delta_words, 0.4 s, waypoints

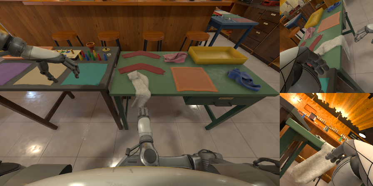R 8 548 251, -2 76 65, -3 -65 76, 103, tips 9 -9 133, 25 109 136, 6 111 135, -11 111 131. L -341 285 331, 0 100 0, -87 0 -50, 69, tips 12 -8 134, 25 -94 135, 7 -93 135, -11 -94 131. Base. Head 0 50. Camera 1285, 0 77 64, 100 0 0

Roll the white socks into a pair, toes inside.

R down 95 close 1t500500500i500501500m500499500r500500500 L right 0 open 1t500500500i500500500m500500500r500500500 B500500500
